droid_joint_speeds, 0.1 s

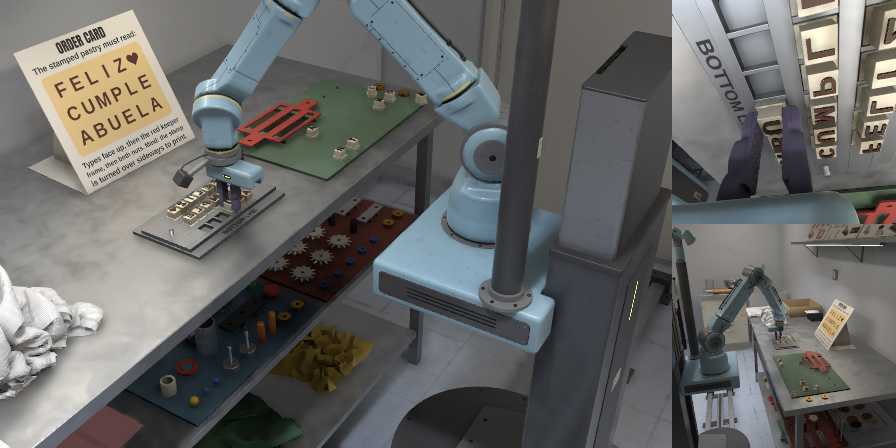R joints -22 36 11 109 -22 42 119, 480 247 887, 0 0 -100, 100 1 0, 17. Torso joints 503. Base. Camera -457 1304 1739, 46 -70 -55, -84 -54 -1

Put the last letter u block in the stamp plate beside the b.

[-0.01, 0.00, -0.01, 0.02, 0.00, -0.03, 0.02, 0.86, 0.000, 0.000, 0.000, 0.00]
